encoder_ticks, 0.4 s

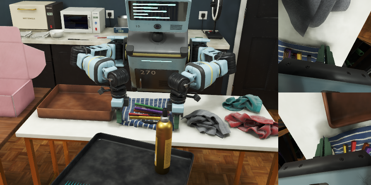R joints 137 27 -101 80 101 -85 -37, 608 -149 829, 1 1 -100, -100 1 -1, 3. L joints 136 19 -101 72 101 -86 -38, 621 109 824, 0 1 -100, 100 -1 0, 4. Torso joints 260. Base. Camera 1674 38 1477, -90 -8 -43, -9 100 1
3610,2351,900,2960,3194,1077,1624,3,3600,2261,895,2871,3202,1069,1612,4,260,0,0,2048

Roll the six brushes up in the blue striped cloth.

3610,2350,900,2959,3192,1075,1620,5,3600,2262,896,2871,3202,1070,1616,1,260,0,0,2048
